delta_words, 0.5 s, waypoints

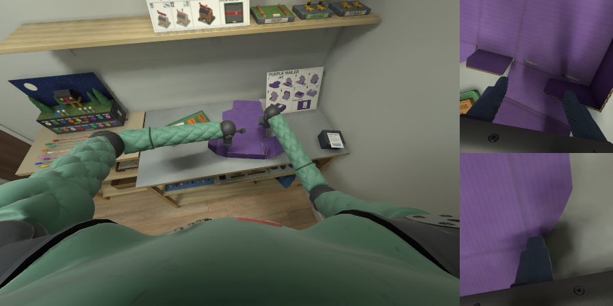R 242 823 708, 1 93 36, 100 0 -3, 0. L -10 784 560, 1 94 35, -4 35 -94, 72. Base. Camera 888, 0 86 51, 100 0 0

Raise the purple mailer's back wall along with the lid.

R left 2 up 22 near 39 tipaway 13 open 1 L down 9 near 4 tipaway 0 open 3 B500500500
